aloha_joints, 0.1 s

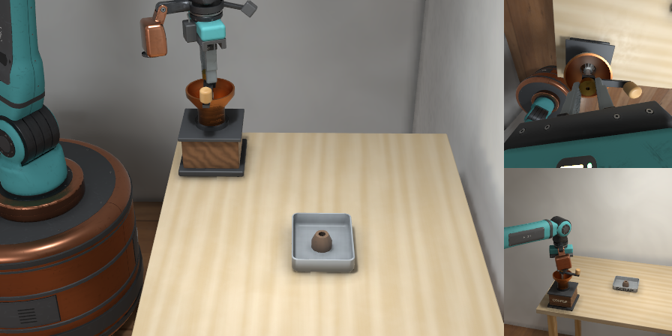R joints 0 4 92 0 84 127, 700 0 207, 0 0 -100, 80 -60 0, 27. Camera 1664 -1142 939, -51 67 -54, 81 59 -2
[-0.001, 0.069, 1.613, -0.003, 1.458, 2.209, 0.25]

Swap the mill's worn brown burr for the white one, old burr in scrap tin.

[0.001, 0.067, 1.616, 0.004, 1.453, 2.676, 0.00]
